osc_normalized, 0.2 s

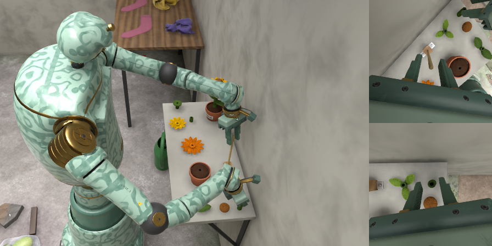R 609 -218 78, 42 11 -90, 23 -97 -1, 36. L 596 -20 203, 14 -22 -96, -83 -55 1, 36. Base. Camera 277 -825 1131, 10 70 -71, 99 -10 5

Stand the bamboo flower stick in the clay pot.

[0.000, 0.000, 0.000, 0.000, 0.000, 0.000, 0.35, 0.000, -0.001, -0.008, 0.000, 0.000, 0.000, 0.35, 0.000, 0.000, 0.000]
